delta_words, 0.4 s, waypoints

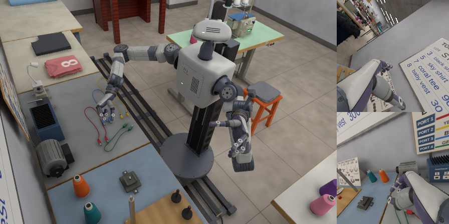R -233 871 786, 39 55 -74, -85 -10 -52, 3, tips 16 33 123, 16 59 124, 6 43 74, -10 40 65, -21 39 59. L 228 584 478, -88 -13 -45, -46 -1 89, 96, tips 15 12 123, 21 -106 124, 4 -106 125, -13 -107 122, -28 -104 102. Base. Camera 1851, 6 71 70, 100 -8 0

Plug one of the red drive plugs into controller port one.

R left 66 down 114 away 2 tipaway 14 cw 2 tipleft 2 open 10t499494501i499507502m500500501r500500501l500500501 B500500500
